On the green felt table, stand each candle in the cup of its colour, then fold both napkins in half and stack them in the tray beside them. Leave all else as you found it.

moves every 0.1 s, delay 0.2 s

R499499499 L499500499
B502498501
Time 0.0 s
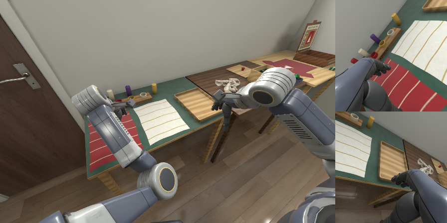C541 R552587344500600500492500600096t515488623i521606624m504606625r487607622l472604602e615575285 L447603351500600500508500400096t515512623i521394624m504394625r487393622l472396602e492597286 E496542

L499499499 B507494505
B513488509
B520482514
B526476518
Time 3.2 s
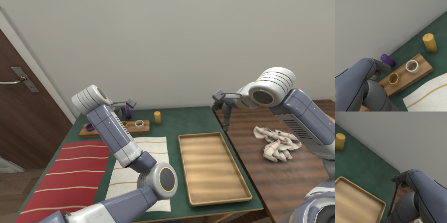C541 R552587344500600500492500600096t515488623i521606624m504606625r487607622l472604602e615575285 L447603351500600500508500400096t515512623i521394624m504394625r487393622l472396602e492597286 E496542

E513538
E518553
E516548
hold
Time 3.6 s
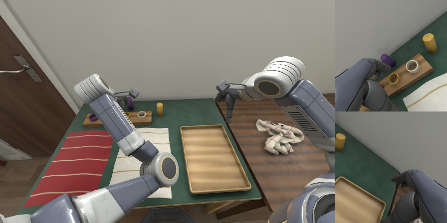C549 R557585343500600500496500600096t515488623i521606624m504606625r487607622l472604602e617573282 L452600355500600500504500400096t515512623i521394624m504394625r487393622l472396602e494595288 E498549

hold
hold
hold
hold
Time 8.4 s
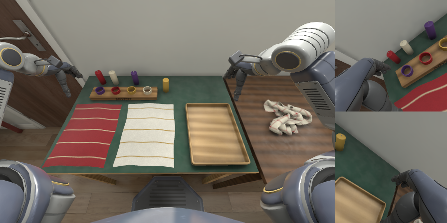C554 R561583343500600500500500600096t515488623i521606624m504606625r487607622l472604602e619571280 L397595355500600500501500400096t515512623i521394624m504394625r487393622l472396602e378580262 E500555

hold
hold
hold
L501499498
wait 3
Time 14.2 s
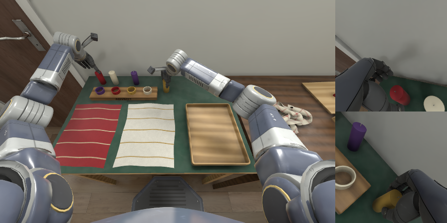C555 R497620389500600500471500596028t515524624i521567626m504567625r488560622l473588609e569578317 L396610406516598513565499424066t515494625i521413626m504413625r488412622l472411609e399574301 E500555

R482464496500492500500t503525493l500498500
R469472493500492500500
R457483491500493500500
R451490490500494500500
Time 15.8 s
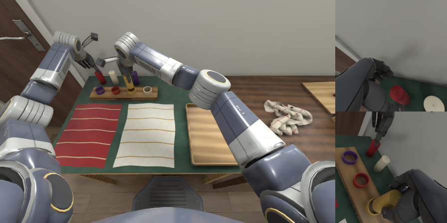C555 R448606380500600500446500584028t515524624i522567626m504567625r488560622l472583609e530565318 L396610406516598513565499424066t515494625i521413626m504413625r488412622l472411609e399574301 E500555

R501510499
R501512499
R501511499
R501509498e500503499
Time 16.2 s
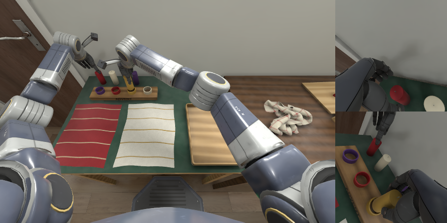C555 R448610380500600499446500584028t515524624i522567626m504567625r488560622l472583609e530567318 L396610406516598513565499424066t515494625i521413626m504413625r488412622l472411609e399574301 E500555

R501509498e500502499
R501509499e498502499
R501508499
R501504498
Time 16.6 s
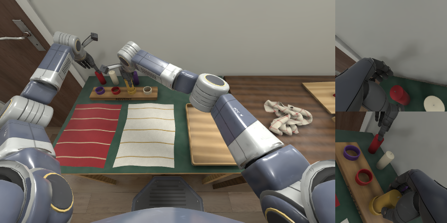C555 R448615380500600499446500584028t515524624i522567626m504567625r488560622l472583609e530568318 L396610406516598513565499424066t515494625i521413626m504413625r488412622l472411609e399574301 E500555

Rt504525493l500499500
hold
hold
R501500499t501513497i499491498m500496499 L501507498t500495500i500504500m500505501r500505500l500504500
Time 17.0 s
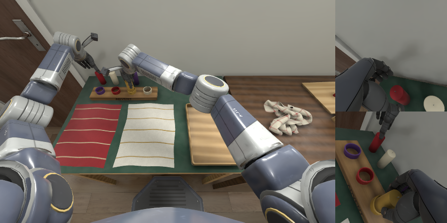C555 R448616380500600500446500584028t516524624i522567626m504566625r488560622l472582609e530569318 L396610406516598513565499424066t515494625i521413626m504413625r488412622l472411609e399574301 E500555

Rt499500500i500500501m500501500l500501500 L501514498
Rt499499500i500502500m500502500r500502500l500502500 L501520498i500504500m500505500r500505500l500503500
R501498499t500498500i500503500m500503500r500503500l500503500 L501522498t500496500i500504500m500505500r500505500l500504500
R501491499t500497500i500504499m500504500r500505500l500505500 L501520499t500496500i500505500m500505500r500505500l500504500
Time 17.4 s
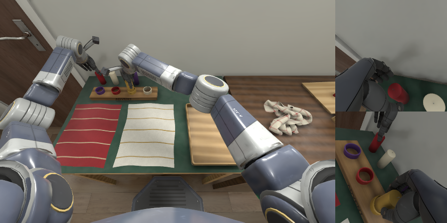C555 R448616380500600500446500584032t516521625i522568626m504568625r488560622l472583609e530569318 L396616406516598513565499424057t515489625i521417626m504418626r488417622l472415609e399577300 E500555

R501481498t500493500i500509500m500508500r500510500l500507499 L501515499i500505500m500505500r500505500l500504500
R503472496500503500500t500486500i500516500m500515500r500523500l500512497 L502508498t500496500i500505500m500505500r500505500l500504500
R507469493500508500500i500515500m500515500l500510496 Lt500496500i500505500m500505500r500505500l500504500
R519476481500511500500t500492500r500515500l500506498 Lt500496500i500506500m500505500r500505500l500504500
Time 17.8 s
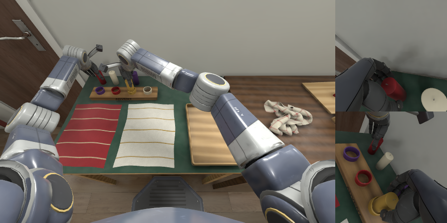C555 R448607379500600500449500586055t515511625i522582626m504580625r488578622l472594607e530565318 L397623405516598513565499424046t515485625i521423626m504425626r488424622l472421609e400581299 E500555

R532486469500512500500l500499501 Lt499496500i500506500m500505500r500505500l500504500
R538492464500511500500l500496502e541502507 Lt499495500i500506500m500506500r500505500l500504500
R538494462500509499500l500495502e539500504 Lt500495500i500506500m500505500r500505500l500504500
R538496461499507499500l500495502 L500499499t500495500i500506500m500506500r500505500l500504500
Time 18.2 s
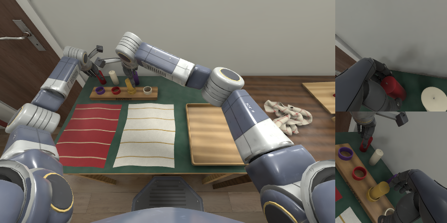C555 R461601366499600501464499593066t515506625i522588626m504587625r488588622l472595607e544565321 L396623405516598513565499424034t515479625i521431626m504431626r488430622l472426609e400581299 E500555

R538496461499507499500l500496501 Lt500499500i500502500m500501500r500506500l500505500
R538496461499508500500 Lt501489498i500505499m500502499r500505500l500508500
R537497461499509500500 Lt502479495i500510497m500504498
R537497463499510499500e523501497 Lt502472492i499514496m500507497
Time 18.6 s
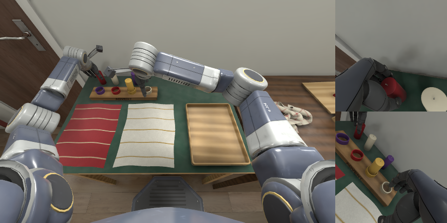C555 R478599350499600501476499597066t515506625i522588626m504587625r488588622l472590609e560566321 L396623406516598513565499424030t515478625i521433626m504433626r488437622l472433610e400581299 E500555

R535497465499510499500l501499501e520499497 L501499499t502475492i499514495e500497501
R527497472499508499500 Lt502474492i499516495m500510497r500503500l500503500
R518498481499505500500l501500500 Li500517495
R509499490 Lr500502500
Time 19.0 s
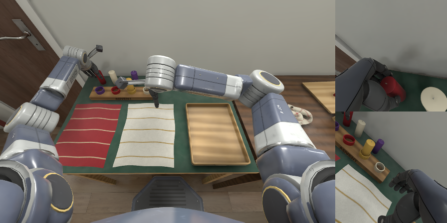C555 R490597337500600501489499599066t515506625i522588626m504587625r488588622l473589609e568567320 L396623406516598513565499424028t515475624i521432626m504433626r488439622l472437610e400580300 E500555

R503500496l500501500
hold
hold
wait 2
R501499499 L501490499501502500500
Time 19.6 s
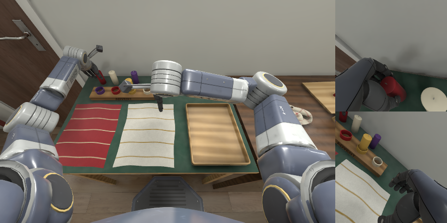C555 R492598336500600500490500599066t515506625i522588626m504587625r488588622l473590609e570568320 L396623406516598513565499424028t515476624i522433626m503433626r488440622l472438609e400580300 E500555

L503481497501504500500
L511477490500508501500
L520478481500513501500
L529480473500513500500
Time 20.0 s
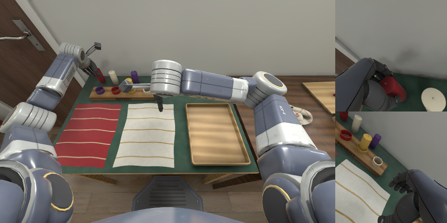C555 R492597335500600500490500599066t515506625i522588626m504587625r488588622l473590609e570568319 L399616403516598512558500418028t515476624i522432626m503433626r488440622l472438609e398579298 E500555

L535483468500511499500e487506482
L538485466500509500500e489505484
L537486467500509500500e492505487
L534489469499510500500e494505489
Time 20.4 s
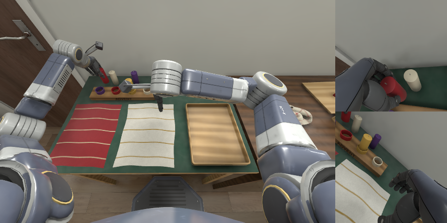C555 R492598336500600500490500599066t515506625i522588626m504587625r488588622l473590609e570568320 L412609391518598510545501411028t515476624i522433626m503433626r488440622l472438609e392582290 E500555

L530492473499510500500e496504491
L520496482499509499500
L510500491500508499500
hold
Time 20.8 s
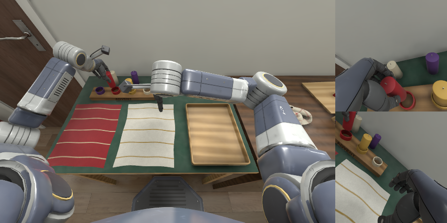C555 R492598336500600500490500599066t515506625i522588626m504587625r488588622l473590609e570568320 L424606380519598507532501405028t515476624i522433626m503433626r488440622l472438609e389584285 E500555

L502500499
hold
hold
L501504499
L501509499
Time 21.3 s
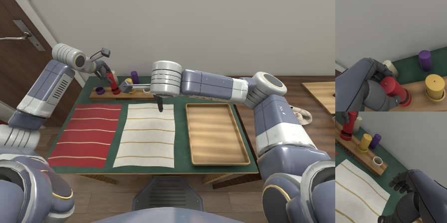C555 R492598336500600500490500599066t515506625i522588626m504587625r488588622l473590609e570568320 L425607380520598507529501404028t515476624i522433626m503433626r488440622l472438609e389585284 E500555

L500511499
L500510498
L501509498
L501509499
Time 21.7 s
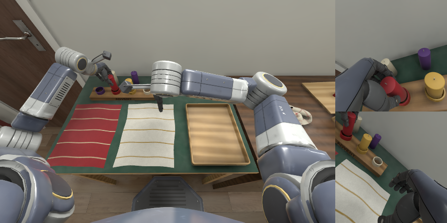C555 R492598336500600500490500599066t515506625i522588626m504587625r488588622l473590609e570568320 L425611380520598507529501404028t515476624i522433626m503433626r488440622l472438609e390588283 E500555

L500509499t503475493i498517495m501511496
L500507499
L501504499
hold
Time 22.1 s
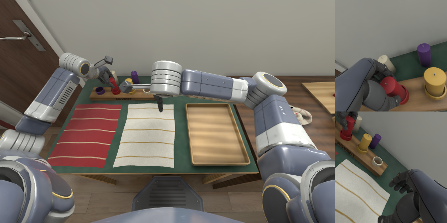C555 R492598336500600500490500599066t515506625i522588626m504587625r488588622l473590609e570568320 L425616380520598507529501404028t515476624i521433626m504433626r488440622l472438609e391590282 E500555

hold
Lt502480494i499513496m501508497
Lt501493499i500504499m500503499
Lt500501500i500499500m500499500r500499500l500499500
Lt500502500i500498500m500498500r500497500l500497500
Lt500503500i500497500m500497500r500496500l500496500
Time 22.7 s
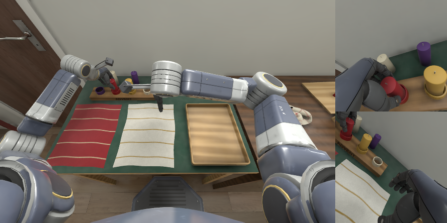C555 R492598336500600500490500599066t515506625i522588626m504587625r488588622l473590609e570568320 L425616380520598507529501404031t515477625i521431626m504432626r488440622l472438610e391590282 E500555

L501499499t500504500i500496500m500496500r500495500l500495500
Lt500510500i500490500m500489500r500487500l500484500
Lt500515499i500484499m500484499r500481500l498476500
Lm500486499l499481499
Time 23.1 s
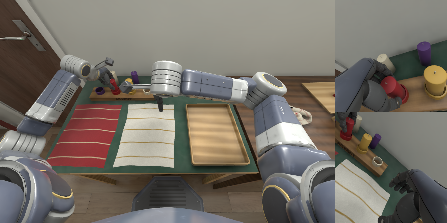C555 R492598336500600500490500599066t515506625i522588626m504587625r488588622l473590609e570568320 L425616380520598507529501404038t515481625i521427626m504428626r488435622l472433610e391590282 E500555

Lt500507500r500487500l501491499
Lt500502500i500498500r500492500l502498499
hold
hold
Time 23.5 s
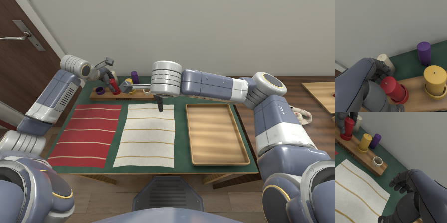C555 R492598336500600500490500599066t515506625i522588626m504587625r488588622l473590609e570568320 L425616380520598507529501404067t515494624i521413625m504413625r488415622l472412610e391590282 E500555

hold
L501497499
L501490499e497491504
L502481500500500501500
L505471503499497503500
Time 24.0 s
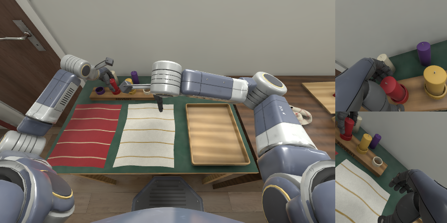C555 R492598336500600500490500599066t515506625i522588626m504587625r488588622l473590609e570568320 L425615380520598507529501404067t515494624i521413625m504412625r488412622l473413610e390589283 E500555

L511467508498494504500
L523475521497493505500
L534487532497493505500
L539494536498493505500e539477545
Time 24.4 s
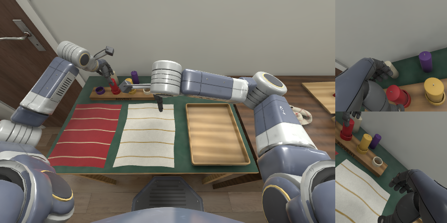C554 R492598336500600500490500599066t515506625i522588626m504587625r488588622l473590609e570568320 L428604383515599506534500406067t515494624i521413625m504412625r488412622l473413610e394579294 E500555

L538499536498493505500e543478540
L533507532498492506500e546483534
L528515526498491507500
L517519515498492506500
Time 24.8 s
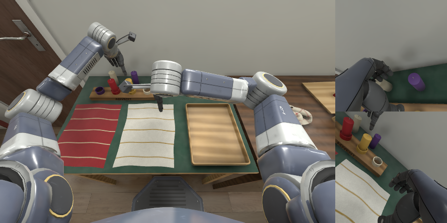C555 R492598336500600500490500599066t515506625i522588626m504587625r488588622l473590609e569568319 L444602399508600502544499410067t515494624i521413625m504412625r488412622l473413610e412570311 E500555

L507519505499495504500
L501512500500497502500
hold
hold
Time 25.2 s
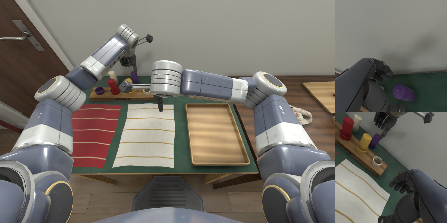C555 R492598335500600500490500599066t515506625i522588626m504587625r488588622l473590609e569568319 L450610405500600500554500416067t515494624i521413625m504412625r488412622l473413610e422570316 E500555

hold
L500507499t500494500i500505500m500504500r500504500l500500499
L499514499t500493500m500505500r500505500l500501499
L499519499i500505500m500505500
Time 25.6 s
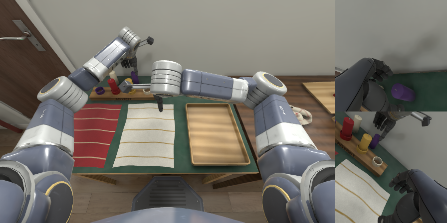C555 R492598335500600500490500599066t515506625i522588626m504587625r488588622l473590609e569568320 L450612405500600500554500416065t515493624i521414625m504413625r488413622l473414610e422571316 E500555

L500520499t500495500i500505500m500505500r500505500l499498499
L500519498t500496500i500505500m500505500r500505500l499497498
L500516498t500496500i500505500m500505500r500505500l499497498
L500509499t500496500i500505500m500505500r500505500l499492498
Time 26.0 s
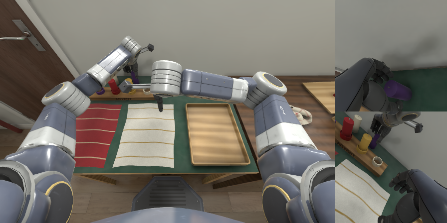C555 R492598335500600500490500599066t515506625i522588626m504587625r488588622l473590609e569568319 L450620405500600500554500416050t515486624i521421625m504420625r488419622l474417611e422575315 E500555

Lt500496500i500505500m500505500r500505500
L501499499500500499500t500496500i500505500m500505500r500505500
Li500505500m500505500r500505500
Lt500497500i500505500m500505500r500505500
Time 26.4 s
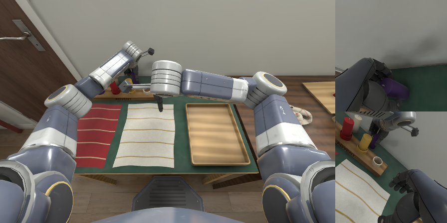C555 R492598335500600500490500599066t515506625i522588626m504587625r488588622l473590609e569568319 L450623405500600500554500416040t515481624i521427625m504426625r488426622l473410609e422576314 E500555

Lt499497500i500505500m500505500r500506500
Lt499497500i500505500m500505500r500506500
Lt500501500i500501500m500505500r500506500
Lt500497500i500502500m500501500r500505500
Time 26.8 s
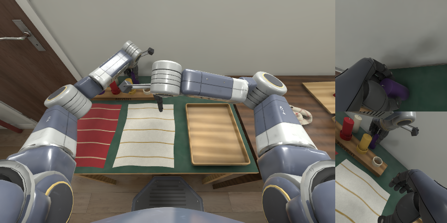C555 R492598335500600500490500599066t515506625i522588626m504587625r488588622l473590609e569568319 L450623405501600500554499416032t515479624i521432626m504432625r488433622l472409609e422576314 E500555

Lt501486497i500507498m500502499l500501500
Lt502476494i500512497m500503498
Lt501482496i500509497
L500497499t501483496i499511497m500506498r500501500l500502501e500496501
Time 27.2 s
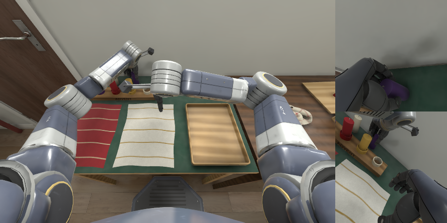C555 R492598335500600500490500599066t515506625i522588626m504587625r488588622l473590609e569568319 L450623405501600500554499416029t515477624i521433625m504432625r488437622l473411609e422576314 E500555

L500489499e499492501
L500478499t502484496e499489502
L501464498501501500500l500499500e499484504
L499453497500502500500t502482496i500512497m501507498e497479503
